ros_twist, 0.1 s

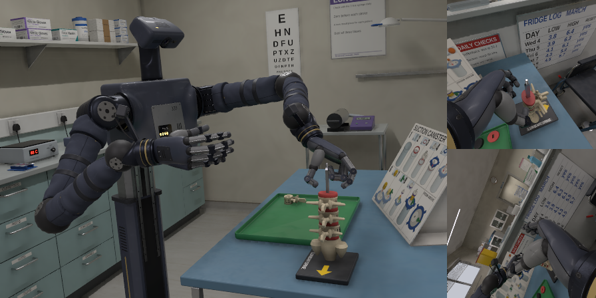R 578 -237 353, 36 92 17, 93 -35 -9, 96, tips 15 -12 123, 21 106 124, 4 106 125, -13 107 122, -28 104 102. L 719 -7 192, 17 -46 -87, -95 -32 -1, 35, tips 15 -13 111, 15 -82 112, 6 -44 74, -10 -41 64, -22 -39 58. Camera 1306 -936 492, -70 69 -17, 71 70 -7

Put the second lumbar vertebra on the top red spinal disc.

right_twist: {linear: {x: 0.000, y: 0.000, z: 0.000}, angular: {x: 0.00, y: 0.00, z: 0.00}}
right_gripper: {position: 0.096}
right_thumb: {thumb_x: 0.000, thumb_y: 0.000, thumb_z: 0.000}
right_index: {index_x: 0.000, index_y: 0.000, index_z: 0.000}
right_middle: {middle_x: 0.000, middle_y: 0.000, middle_z: 0.000}
right_ring: {ring_x: 0.000, ring_y: 0.000, ring_z: 0.000}
right_little: {little_x: 0.000, little_y: 0.000, little_z: 0.000}
left_twist: {linear: {x: -0.034, y: 0.108, z: 0.024}, angular: {x: 0.00, y: 0.00, z: 0.00}}
left_gripper: {position: 0.035}
left_thumb: {thumb_x: 0.000, thumb_y: 0.000, thumb_z: 0.000}
left_index: {index_x: 0.000, index_y: 0.000, index_z: 0.000}
left_middle: {middle_x: 0.000, middle_y: 0.000, middle_z: 0.000}
left_ring: {ring_x: 0.000, ring_y: 0.000, ring_z: 0.000}
left_little: {little_x: 0.000, little_y: 0.000, little_z: 0.000}
